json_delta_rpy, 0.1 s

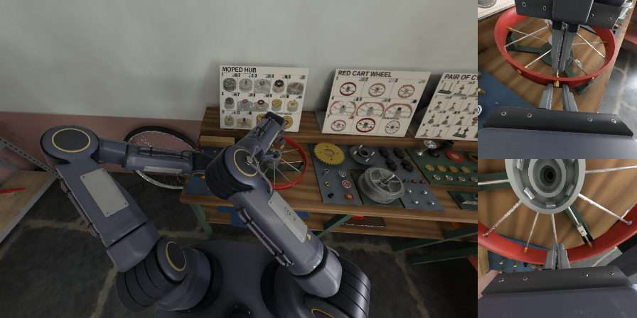R 480 -15 81, -15 25 -95, -86 -51 0, 2. L 451 29 63, 34 -66 -66, -86 -50 5, 18. Base. Head 5 52. Camera 48 7 679, 61 5 -79, 9 -100 0

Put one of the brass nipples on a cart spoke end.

{"right": {"grip": 0.00}, "left": {"position": {"x": -0.2, "y": -0.1, "z": 0.0}, "rotation": {"roll": 0.4, "pitch": -1.3, "yaw": 0.5}, "grip": 0.13}}
